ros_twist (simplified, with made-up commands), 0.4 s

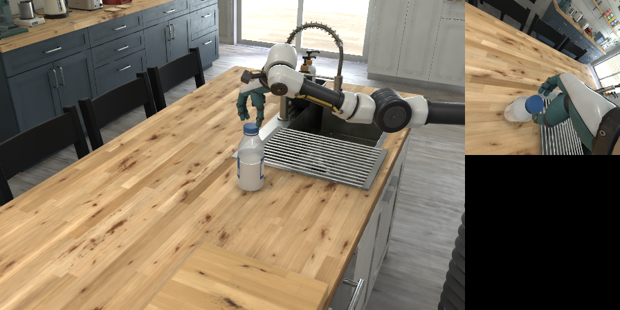R 658 -465 1145, 0 0 -100, 32 -95 0, 47, tips 15 16 124, 24 77 126, 6 78 125, -10 41 63, -21 39 57. Camera 1082 724 1710, -26 -84 -48, -96 30 -1

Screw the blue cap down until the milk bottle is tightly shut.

twist: {linear: {x: -0.001, y: -0.002, z: 0.000}, angular: {x: 0.00, y: 0.00, z: 0.80}}
gripper: {position: 0.032}
thumb: {thumb_x: 0.000, thumb_y: 0.008, thumb_z: 0.000}
index: {index_x: 0.000, index_y: -0.011, index_z: 0.000}
middle: {middle_x: 0.000, middle_y: -0.007, middle_z: 0.000}
ring: {ring_x: 0.000, ring_y: 0.000, ring_z: 0.000}
little: {little_x: 0.000, little_y: 0.000, little_z: 0.000}
